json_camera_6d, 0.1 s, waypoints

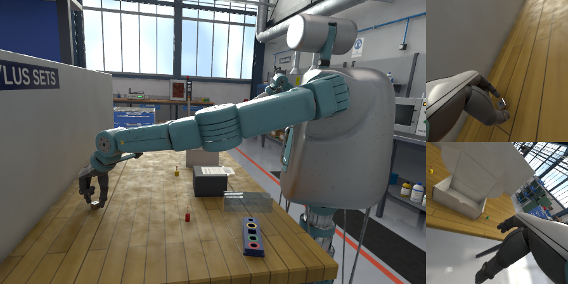R 237 -137 1349, -5 98 21, -95 -11 30, 96, tips 15 -12 123, 21 106 124, 4 106 125. L -347 173 731, -4 98 22, 90 13 -41, 22, tips 15 -21 124, 16 -73 126, 6 -43 74. Base. Camera 365, 5 -98 -21
{"right": {"position": [0.237, -0.137, 1.349], "rotation": [-0.321, 0.187, -0.928, -0.946, -0.111, 0.305], "gripper": 0.096, "thumb": [0.015, -0.012, 0.123], "index": [0.021, 0.106, 0.124], "middle": [0.004, 0.106, 0.125]}, "left": {"position": [-0.347, 0.173, 0.731], "rotation": [0.424, -0.178, 0.888, 0.905, 0.130, -0.405], "gripper": 0.022, "thumb": [0.015, -0.021, 0.124], "index": [0.016, -0.073, 0.126], "middle": [0.006, -0.043, 0.074]}, "base": [0.000, 0.000, 0.000]}

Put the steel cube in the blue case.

{"right": {"position": [0.237, -0.137, 1.349], "rotation": [-0.321, 0.187, -0.928, -0.946, -0.112, 0.305], "gripper": 0.096, "thumb": [0.015, -0.012, 0.123], "index": [0.021, 0.106, 0.124], "middle": [0.004, 0.106, 0.125]}, "left": {"position": [-0.347, 0.175, 0.731], "rotation": [0.436, -0.175, 0.883, 0.899, 0.135, -0.417], "gripper": 0.021, "thumb": [0.015, -0.021, 0.124], "index": [0.016, -0.072, 0.126], "middle": [0.006, -0.043, 0.074]}, "base": [0.000, 0.000, 0.000]}
